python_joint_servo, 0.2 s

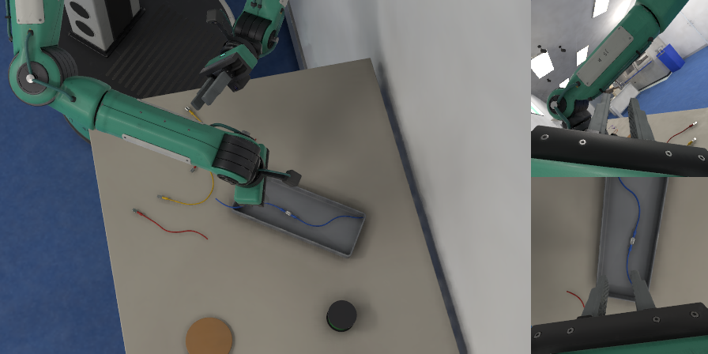R joints 37 45 -38 74 -114 75 -15, 662 -418 81, 17 23 -96, 45 -88 -13, 31. L joints 59 -11 -108 58 57 39 135, 495 -376 213, 6 -97 24, -56 -24 -80, 26. Torso joints 819. Camera 947 -979 1703, -17 33 -93, 84 54 4
right.servo_j([0.649, 0.794, -0.662, 1.285, -1.986, 1.312, -0.269])
right.gripper.move(0.031)
left.servo_j([1.025, -0.197, -1.883, 1.020, 0.995, 0.679, 2.349])
left.gripper.move(0.026)
torso.move(0.819)

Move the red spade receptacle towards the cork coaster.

right.servo_j([0.541, 0.885, -0.579, 1.340, -1.739, 1.289, -0.626])
left.servo_j([1.025, -0.196, -1.883, 1.020, 0.995, 0.680, 2.350])
